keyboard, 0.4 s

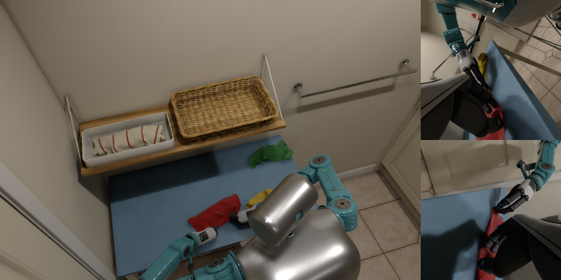R 85 1358 622, -31 80 52, -90 -7 -43, 21, tips 15 29 124, 21 64 125, 4 65 125. L -55 1357 529, 0 88 47, -91 20 -37, 20, tips 15 -29 124, 21 -64 125, 4 -64 125. Base. Camera 1386, -3 79 61, 100 3 0

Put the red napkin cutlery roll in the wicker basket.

R> d11 r8 s1 k3 l2 z10 thumb 0 -5 0 index 0 5 0 middle 0 4 0 L> a3 r7 s13 i1 e1 l2 z12 thumb 0 5 0 index 0 -5 0 middle 0 -4 0
